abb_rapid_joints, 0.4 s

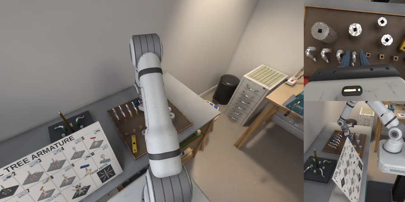R joints 23 48 105 -17 50 -20, 447 -219 41, -43 -6 -90, -17 99 2, 28. Torso joints 529. Base. Camera -10 104 781, 57 -39 -72, -57 -82 0
MoveAbsJ [23.1,48.4,104.9,-16.8,50.2,-19.7], vmax, fine, tool0;
g_MoveTo 28.0;
Set_torso [528.8];
Set_base [0.0,0.0,0.0];

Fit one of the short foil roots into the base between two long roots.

MoveAbsJ [23.1,48.1,105.3,-17.0,49.7,-19.3], vmax, fine, tool0;
g_MoveTo 12.6;
Set_base [0.1,0.0,0.0];
